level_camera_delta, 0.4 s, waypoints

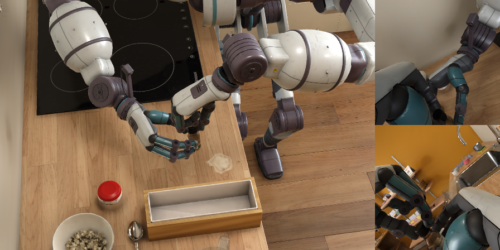R -13 1243 949, 97 21 -7, -7 -1 -100, 25, tips 21 36 153, 30 81 154, 6 82 154. L -6 1194 946, 1 100 1, 95 -1 30, 5, tips 20 -40 153, 24 -78 154, 9 -54 89. Camera 1418, -1 78 62, 100 2 0

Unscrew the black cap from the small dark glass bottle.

R500500501500500500485t502521494i499487496m500492497 L500500502499415500495t503485496i502513496m500500494
